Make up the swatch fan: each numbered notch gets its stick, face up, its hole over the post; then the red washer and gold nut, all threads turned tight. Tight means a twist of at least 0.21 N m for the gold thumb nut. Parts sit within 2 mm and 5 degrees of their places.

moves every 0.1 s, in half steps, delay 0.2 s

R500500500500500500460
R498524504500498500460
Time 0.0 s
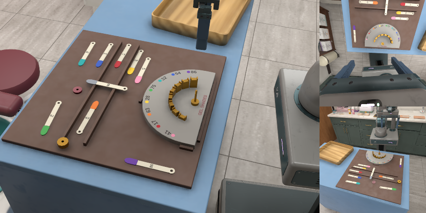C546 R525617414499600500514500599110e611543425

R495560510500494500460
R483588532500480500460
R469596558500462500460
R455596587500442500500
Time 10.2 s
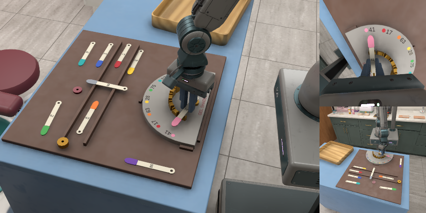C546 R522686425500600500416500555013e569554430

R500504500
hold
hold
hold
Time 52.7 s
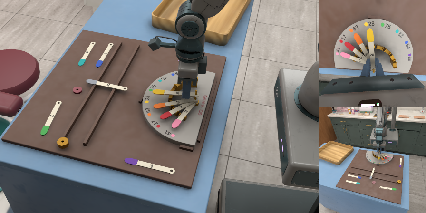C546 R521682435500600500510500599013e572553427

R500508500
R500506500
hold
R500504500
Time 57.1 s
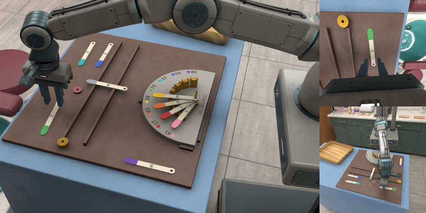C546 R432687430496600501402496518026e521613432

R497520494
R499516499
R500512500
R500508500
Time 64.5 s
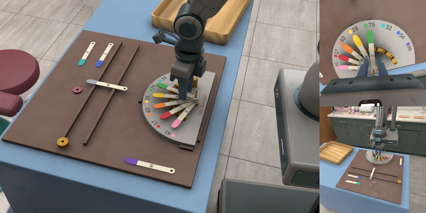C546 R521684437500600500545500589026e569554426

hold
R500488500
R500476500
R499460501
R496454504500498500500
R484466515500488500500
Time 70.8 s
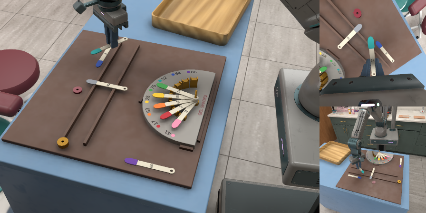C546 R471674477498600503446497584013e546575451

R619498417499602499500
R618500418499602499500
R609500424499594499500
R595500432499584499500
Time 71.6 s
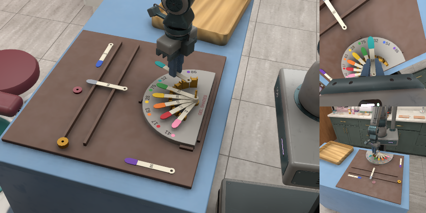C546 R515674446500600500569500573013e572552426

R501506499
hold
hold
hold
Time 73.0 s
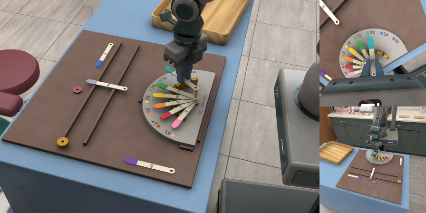C546 R520676443500600500574500567013e574551425

R500506500
R500506500
R500508500
R500510500
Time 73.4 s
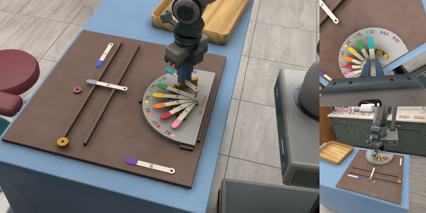C546 R520677443500600500574500567013e574552425

R500512500
R500512500
R500510500
R500510500
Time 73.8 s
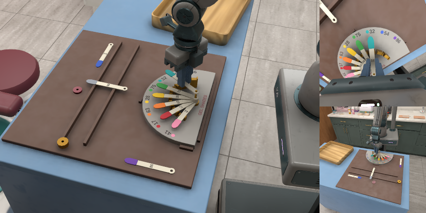C546 R520679443500600500574500567013e572552425

R500512500
R500512500
R500510500
R500508500
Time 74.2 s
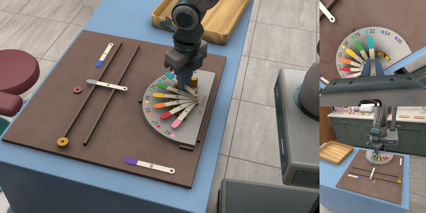C546 R520681442500600500574500567013e570553425

hold
R500504500
hold
hold
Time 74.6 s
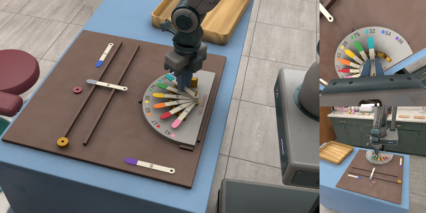C546 R520683443500600500574500567013e569554425

hold
R500500500499500499513
hold
hold
hold
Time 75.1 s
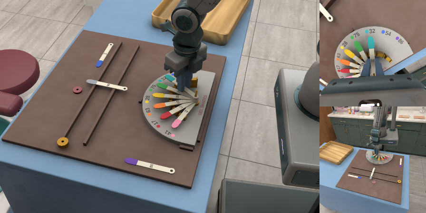C546 R520683442500600500574500567026e568554425

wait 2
R500492500
R500480500500500500496
R500466500
R500458503501498501500
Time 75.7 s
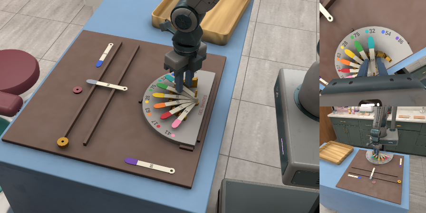C546 R520682442500600500574500567023e569554425

R491466511500490500500
R476482522500476500500
R453496541500454500500
R433502560500432500500
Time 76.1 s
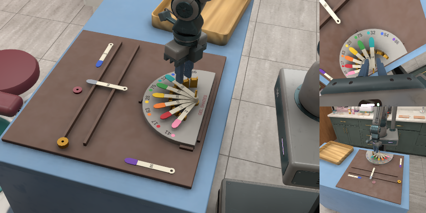C546 R519675444500600500571500571022e574551425

R419502575499414499500
R410502583499406499500
R406500587499402501500
R406502587499400501500
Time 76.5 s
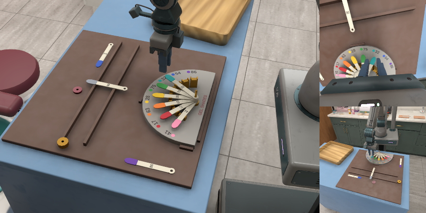C546 R504675456501600500527500596022e565556432

R406502587499400501500
R405502585499400501500
R405500585500400503500
R407502585500404503500
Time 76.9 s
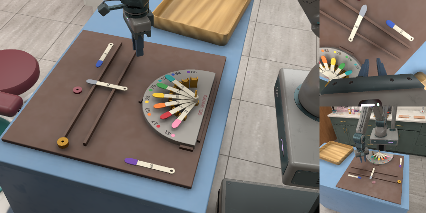C546 R485675474501600500458501591022e554566446

R418510576500414503500
R431522564500426500500
R453540541501448501500
R472554523501470501500
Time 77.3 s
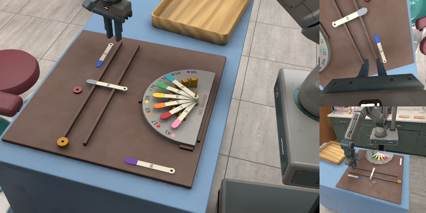C546 R467676491500600499411501546022e544583461

R490546509
R496530501
R499512499
hold
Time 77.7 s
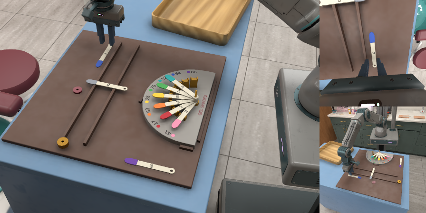C546 R461685496501600500404500528022e538595467

hold
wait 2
R499506499
R499514499500498500500
R496520496
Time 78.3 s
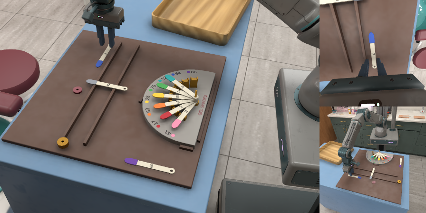C546 R461686495500600500404500529022e538596467

R493520495
R494520497
R497518500
R500514500499498501500
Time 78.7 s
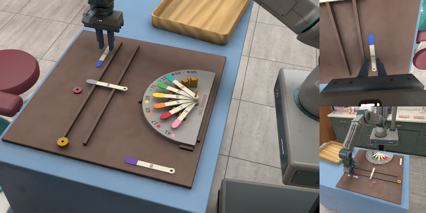C546 R461689495500600500404500528022e537598467

R500508500
R500504500500500500500
hold
hold
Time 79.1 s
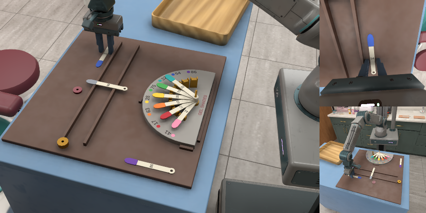C546 R460692495500600500404500527022e536599467

hold
R500500500500500500478
hold
hold
hold
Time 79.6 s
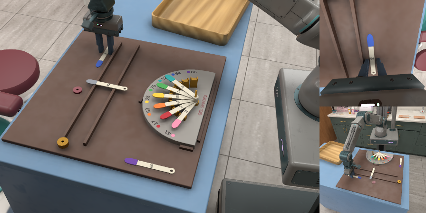C546 R460692495500600500404500527022e536600467

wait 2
R500492500
R500478500
R500450500
R503426500
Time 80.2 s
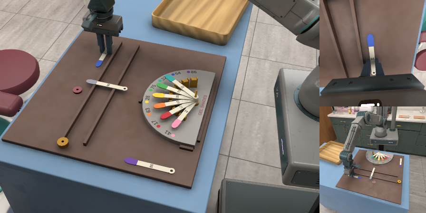C546 R460692495500600500404500527013e536599467

R507420496500508500500
R516432488500518500500
R534460472499540499500
R553482457499562499500
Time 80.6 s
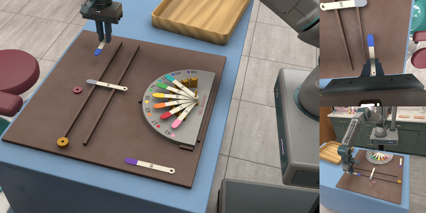C546 R461678494500600500405500531013e540590465

R573494443501582499500e536422442
R583496434501594499500
R588498430501600499500
R589498431499602499500
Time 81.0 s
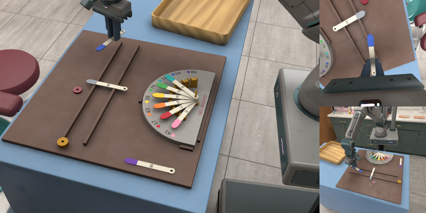C546 R471674486500600500424500565013e545579458

R589498431499602499500
R589498431501602499500
R588498430501602499500
R588498430501602499500
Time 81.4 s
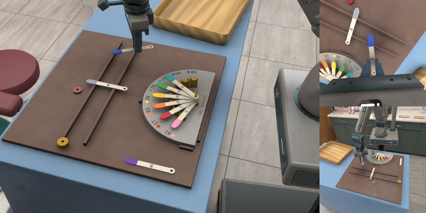C546 R489674472499600500486500599013e555565444

R589498431499602499500
R588498433499600499500
R577500439500592500500
R566500447501578499500
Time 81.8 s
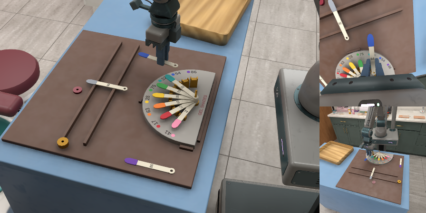C546 R507674458500600500555500583013e566556432

R547502465501554499500
R528506480499532499500
R512508492499514499500
R503508497
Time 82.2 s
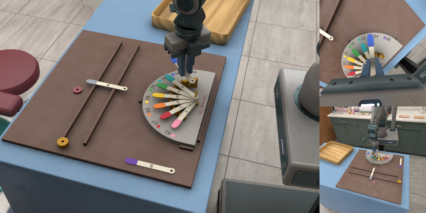C546 R521674447500600500591500542013e576551425

R500506500
hold
hold
hold
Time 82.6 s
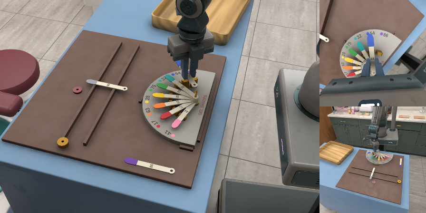C546 R523676446500600500593500536013e575551424

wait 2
R502500496
R503502494
R505502490
R505502490
R505500490501500501500
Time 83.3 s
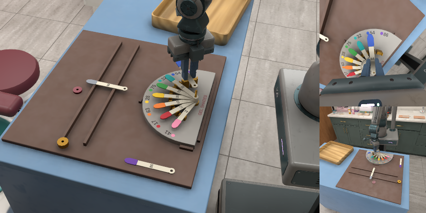C546 R523676445500600500593500536013e575551424

R503500492
R500502494
R500506497
R500508500
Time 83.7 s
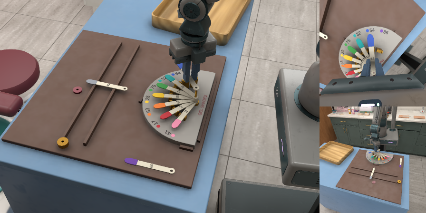C546 R524676443500600500593500536013e576550424

R501506501
R501508501
R500510500
R500512500
